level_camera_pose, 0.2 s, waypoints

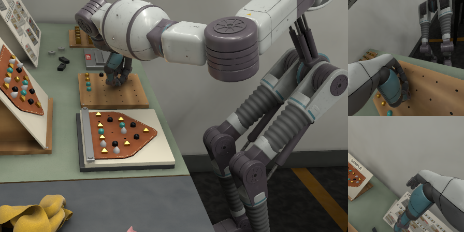R -387 157 1515, 0 100 0, -91 0 -41, 119, tips 21 -14 152, 30 130 154, 6 130 155. L -128 564 1419, -3 100 -4, -39 -5 -92, 0, tips 24 -42 133, 28 -70 135, 9 -54 90. Camera 1357, 3 42 91, 100 -8 0
R403539629500600500409500459119t500500500i500500500m500500500 L468641605497600496461495408000t500500500i500500500m500500500

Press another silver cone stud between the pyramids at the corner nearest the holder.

L468637604497600495461495408000t501496499i500504498m500500496
